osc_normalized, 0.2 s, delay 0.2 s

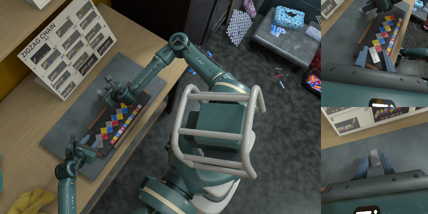R 553 -55 51, 71 -1 -71, -1 -100 0, 35. L 431 160 121, 19 -72 -67, -96 -26 0, 35. Base. Camera 92 279 1229, 16 -34 -93, -83 -56 6

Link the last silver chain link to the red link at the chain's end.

[-0.001, 0.000, -0.020, 0.000, 0.000, 0.000, 0.47, 0.000, 0.000, 0.000, 0.000, 0.000, 0.000, 0.37, 0.000, 0.000, 0.000]
